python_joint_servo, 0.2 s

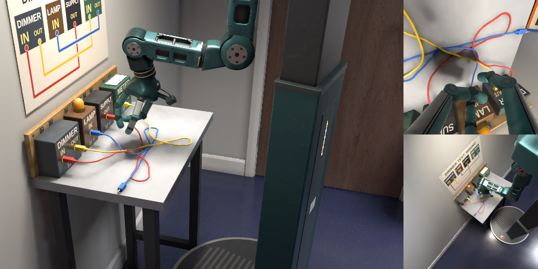R joints -27 -5 103 -11 -109 -44, 338 153 77, 17 39 -90, 34 84 43, 30, tips 0 23 124, 21 12 153, -20 12 152. Torso joints 780. Base. Camera -400 1049 672, 43 -77 -47, -87 -50 3
arm.servo_j([-0.466, -0.080, 1.801, -0.186, -1.906, -0.764])
arm.gripper.move(0.030)
arm.move_thumb(0.000, 0.023, 0.124)
arm.move_index(0.021, 0.012, 0.153)
arm.move_middle(-0.020, 0.012, 0.152)
torso.move(0.780)
base.move(0.000, 0.000, 0.000)

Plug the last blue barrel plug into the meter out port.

arm.servo_j([-0.584, -0.067, 1.788, -0.194, -1.906, -0.815])
arm.move_thumb(0.000, 0.022, 0.124)
